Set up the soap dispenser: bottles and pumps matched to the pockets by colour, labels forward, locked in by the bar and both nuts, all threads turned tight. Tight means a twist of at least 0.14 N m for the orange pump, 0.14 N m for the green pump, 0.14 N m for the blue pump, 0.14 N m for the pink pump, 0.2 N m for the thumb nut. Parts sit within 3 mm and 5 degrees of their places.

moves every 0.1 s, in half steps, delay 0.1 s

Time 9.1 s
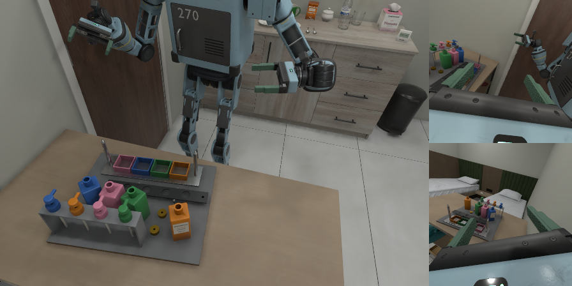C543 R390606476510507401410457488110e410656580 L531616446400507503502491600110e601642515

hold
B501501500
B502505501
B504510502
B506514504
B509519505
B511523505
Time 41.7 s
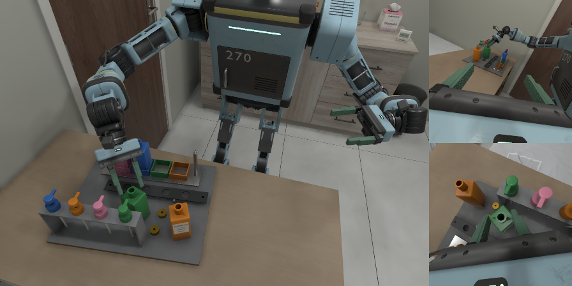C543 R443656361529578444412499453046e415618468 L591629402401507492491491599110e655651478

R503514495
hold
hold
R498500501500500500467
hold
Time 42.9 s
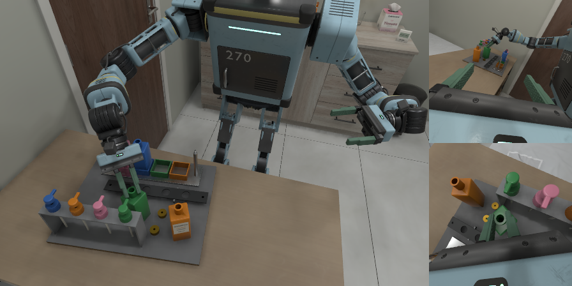C543 R443659361529578444412499453022e417619467 L591629402401507492491491599110e655651478

R503454505
R505444511500502500500
R504456515500512500500
R505478517499524498500
R506490523499532498500
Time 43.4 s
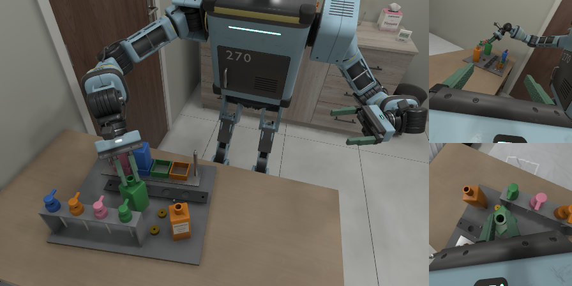C543 R444647363527578443410499456022e414615469 L591629402401507492491491599110e655651478

R508492529500536500500
R509496533502536499500
R509500535502538499500
R510500537500538500500
R510500537500536500500
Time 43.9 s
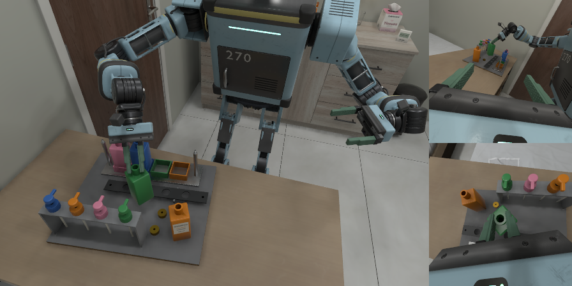C543 R446646371507578437401500488022e410616474 L591629402401507492491491599110e655651478

R510500537500536500500
R510500537500538500500
R510502537499538498500
R510502537501536498500
R510500537502538499500e511504487
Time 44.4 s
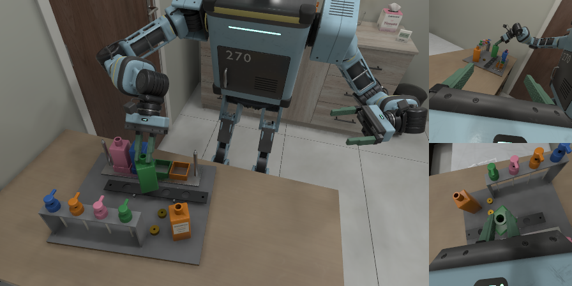C543 R448646381485577438403500523022e411619475 L591629402401507492491491599110e655651478

R508500537500538500500
R508500537500536500500
R507504535502532499500e512502482
R506502530501526502500e504486483
R506502530500520500500e497478488
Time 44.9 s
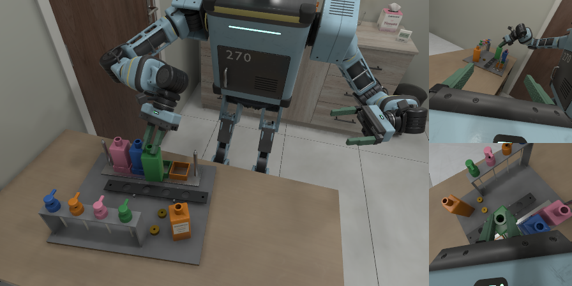C543 R451646391466578447416500555022e414621472 L591629402401507492491491599110e655651478

R509506543500512500500e488474503
R510508555e479470514
R507508552e479470514
R505508536e484476510
R502502516502500499500e493484504
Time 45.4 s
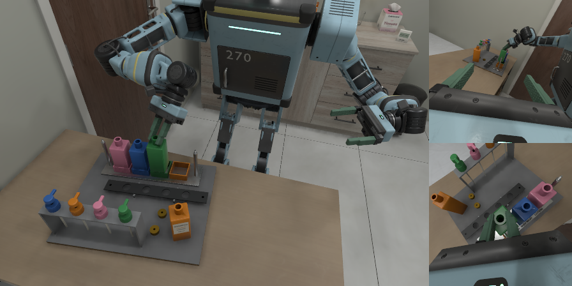C543 R453648403460577450422500563022e411613472 L591629402401507492491491599110e655651478

R501502504
hold
hold
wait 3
R500502500
R500504500
